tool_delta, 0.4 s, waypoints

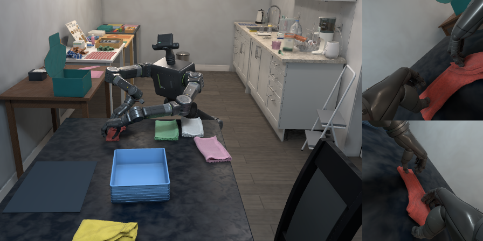R -350 853 2033, -8 100 -6, -76 -10 -65, 69, tips 15 5 124, 21 89 125, 4 89 125, -13 89 122, -27 89 109. L -386 847 1873, -33 94 6, 93 34 -14, 29, tips 15 -25 124, 21 -69 125, 4 -69 125, -12 -69 122, -28 -71 109. Base. Camera 1632, 1 37 93, 100 -2 0

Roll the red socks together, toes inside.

R499489500502500500491t500508500i500495500m500498500r500492500l499494500 L500500500500500500501t500501500i500500500l500500500 B500500500
